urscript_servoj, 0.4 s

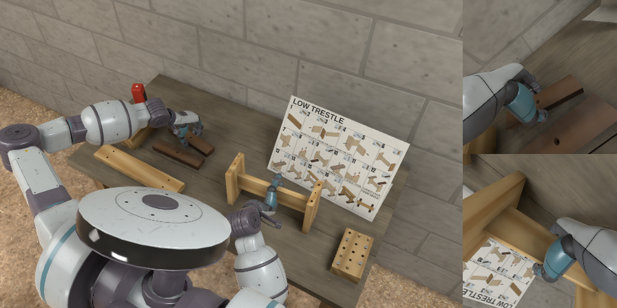R joints 41 10 -42 125 157 78 38, 676 20 98, 98 8 16, 16 2 -99, 25, tips 21 29 150, 29 81 151, 7 67 151. L joints 103 73 -90 100 66 -41 27, 751 450 22, 0 0 -100, -99 17 0, 41, tips 21 -27 153, 30 -88 154, 6 -89 154. Torso joints 407. Base. Camera -73 -300 1222, 53 36 -77, 51 -86 -4
servoj([0.7101, 0.1709, -0.7370, 2.1894, 2.7320, 1.3534, 0.6620]) # right
rq_move(202) # right
set_thumb([0.021, 0.029, 0.150]) # right
set_index([0.029, 0.081, 0.151]) # right
set_middle([0.007, 0.067, 0.151]) # right
servoj([1.7968, 1.2716, -1.5658, 1.7413, 1.1465, -0.7141, 0.4796]) # left
rq_move(167) # left
set_thumb([0.021, -0.027, 0.153]) # left
set_index([0.030, -0.088, 0.154]) # left
set_middle([0.006, -0.089, 0.154]) # left
set_torso([0.407])
set_base([0.000, 0.000, 0.0000])

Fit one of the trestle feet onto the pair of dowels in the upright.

servoj([0.7100, 0.1724, -0.7397, 2.1878, 2.7291, 1.3566, 0.6581]) # right
rq_move(234) # right
set_thumb([0.023, 0.072, 0.135]) # right
set_index([0.029, 0.065, 0.148]) # right
set_middle([0.006, 0.058, 0.148]) # right
servoj([1.8836, 1.2941, -1.5611, 1.7918, 1.2417, -0.7850, 0.3886]) # left
rq_move(199) # left
set_thumb([0.027, -0.077, 0.133]) # left
set_index([0.029, -0.053, 0.142]) # left
set_middle([0.006, -0.071, 0.148]) # left
set_torso([0.409])
